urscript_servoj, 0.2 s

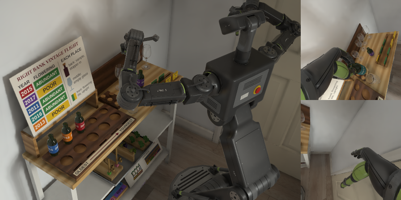R joints 102 78 -60 129 -96 105 -119, 365 -331 331, 0 0 -100, 96 -27 0, 96, tips 15 -12 123, 21 106 124, 4 106 125, -13 107 122, -28 104 102. L joints 114 77 -87 116 93 -75 21, 433 303 308, 3 0 -100, -94 35 -3, 15, tips 15 -31 124, 24 -60 125, 6 -62 126, -10 -43 56, -22 -42 51. Torso joints 432. Base. Camera -748 1101 1256, 60 -47 -65, -59 -81 4
servoj([1.7721, 1.3675, -1.0509, 2.2594, -1.6812, 1.8242, -2.0724]) # right
rq_move(0) # right
set_thumb([0.015, -0.012, 0.123]) # right
set_index([0.021, 0.106, 0.124]) # right
set_middle([0.004, 0.106, 0.125]) # right
set_ring([-0.013, 0.107, 0.122]) # right
set_little([-0.028, 0.104, 0.102]) # right
servoj([1.9978, 1.3456, -1.5166, 2.0313, 1.6231, -1.3177, 0.3729]) # left
rq_move(215) # left
set_thumb([0.015, -0.031, 0.124]) # left
set_index([0.024, -0.060, 0.125]) # left
set_middle([0.006, -0.062, 0.126]) # left
set_ring([-0.010, -0.043, 0.056]) # left
set_little([-0.022, -0.042, 0.051]) # left
set_torso([0.432])
set_base([0.000, 0.000, 0.0000])

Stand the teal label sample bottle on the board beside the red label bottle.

servoj([1.9887, 1.3928, -1.5139, 2.0124, 1.5225, -1.3569, 0.4360]) # left
rq_move(255) # left
set_thumb([0.016, -0.044, 0.120]) # left
set_index([0.023, -0.055, 0.123]) # left
set_middle([0.006, -0.054, 0.122]) # left
set_ring([-0.011, -0.043, 0.056]) # left
set_little([-0.021, -0.041, 0.052]) # left
set_base([0.000, 0.000, 0.0001])
